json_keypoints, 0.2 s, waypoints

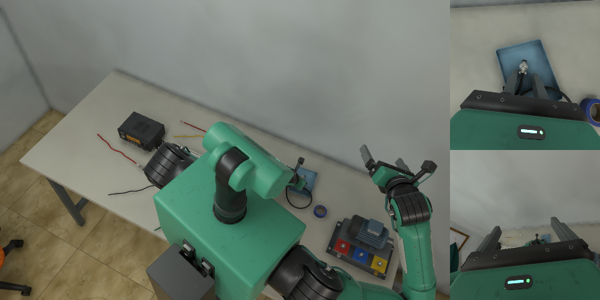R 495 -183 1518, 71 64 -31, 54 -77 -34, 110. L 708 102 820, 62 -7 -78, -10 -99 1, 32. Base. Camera -272 -268 2388, 44 39 -81, 68 -73 2
{"right": {"points": [410.0, -259.1, 1555.3, 459.7, -132.9, 1540.0, 529.8, -232.8, 1495.5]}, "left": {"points": [633.4, 111.0, 913.7, 705.1, 76.2, 820.3, 710.5, 127.9, 819.6]}, "base": [0.0, 0.0, 0.000]}

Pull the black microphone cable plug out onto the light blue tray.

{"right": {"points": [410.2, -259.1, 1555.2, 459.9, -132.9, 1539.8, 530.1, -232.9, 1495.5]}, "left": {"points": [631.9, 111.7, 928.5, 703.6, 76.9, 835.0, 708.9, 128.6, 834.3]}, "base": [0.0, -0.1, 0.000]}
